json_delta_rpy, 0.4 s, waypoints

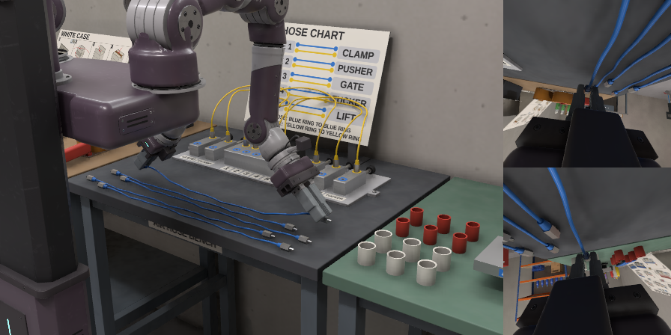R 352 -323 45, -2 -72 -69, 100 -4 1, 13. L 352 230 45, 0 71 -71, -100 -1 -1, 13. Base. Camera -731 -1020 621, 73 59 -34, 63 -78 -2

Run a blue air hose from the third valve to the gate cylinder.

{"right": {"position": {"x": 27.7, "y": 62.8, "z": 77.9}, "rotation": {"roll": 18.0, "pitch": -4.0, "yaw": -16.0}, "grip": 0.00}, "left": {"position": {"x": 26.4, "y": 27.8, "z": 75.3}, "rotation": {"roll": -22.1, "pitch": -9.7, "yaw": 15.1}, "grip": 0.00}, "base": {"forward": -0.1, "left": 0.0, "turn_left": 0.0}}
